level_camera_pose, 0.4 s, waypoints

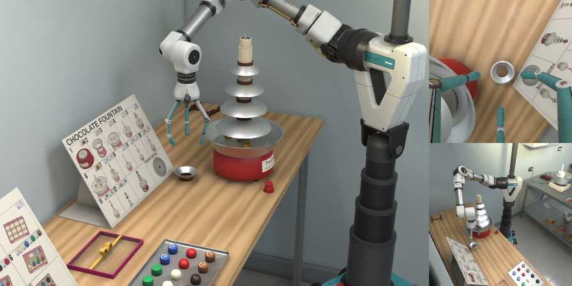R -89 929 2067, 0 100 0, -89 0 45, 92, tips 0 -52 200, 46 26 200, -45 26 200. Base. Camera 1078, 0 42 91, 100 0 0
R478732767500600500411500545092t500500500i500500500m500500500 B500500500

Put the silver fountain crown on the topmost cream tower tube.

R476766767500600499412500548092
